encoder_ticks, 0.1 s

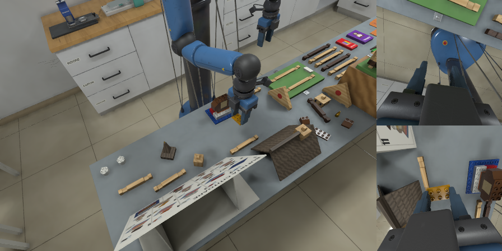R joints 0 -3 110 0 -107 94, 414 -217 144, 0 0 -100, -100 7 0, 41. L joints -2 -46 139 0 -94 2, 166 213 151, 0 0 -100, 0 -100 0, 50. Torso joints 747. Base. Camera 713 -609 750, -52 30 -80, 61 79 -11
2051,2016,3303,2048,827,3112,41,2030,1528,3633,2049,982,2068,50,747,0,0,2048

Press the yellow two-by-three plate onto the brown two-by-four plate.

2011,1925,3394,2047,827,3186,31,2030,1527,3633,2049,983,2067,50,747,0,0,2048
